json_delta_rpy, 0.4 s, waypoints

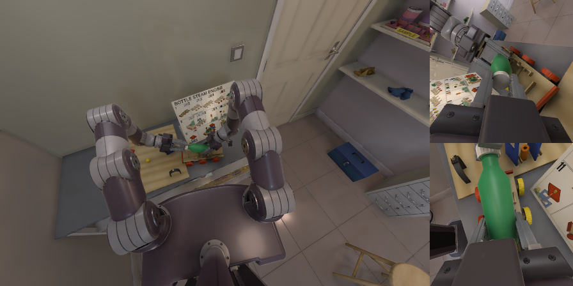R 428 -30 91, 1 66 -75, 100 -3 -1, 49. L 431 76 146, -15 -90 -41, -38 44 -82, 31. Base. Camera 11 -12 834, 51 -10 -85, -19 -98 0

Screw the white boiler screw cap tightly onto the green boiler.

{"right": {"position": {"x": -0.3, "y": -0.1, "z": 0.5}, "rotation": {"roll": -0.1, "pitch": -0.1, "yaw": 0.4}, "grip": 0.46}, "left": {"position": {"x": 0.0, "y": -0.3, "z": -1.3}, "rotation": {"roll": 9.4, "pitch": -42.6, "yaw": -27.4}, "grip": 0.27}, "base": {"forward": 0.0, "left": -0.1, "turn_left": 0.0}}
